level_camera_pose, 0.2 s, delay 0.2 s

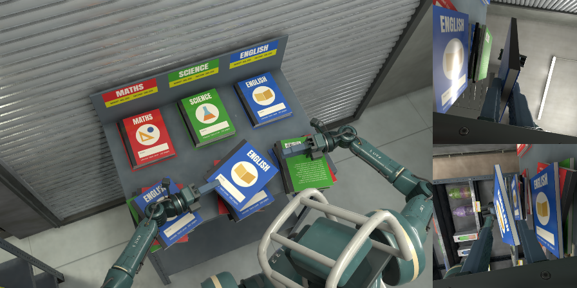R 250 1273 601, -96 11 -25, 7 98 17, 36. L 21 1270 490, 86 10 51, 13 -99 -3, 12. Base. Camera 2302, 2 90 45, 100 -2 0
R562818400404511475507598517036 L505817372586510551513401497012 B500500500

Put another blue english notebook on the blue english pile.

R565820396402516512519593532036 L509818382552511584524403497000
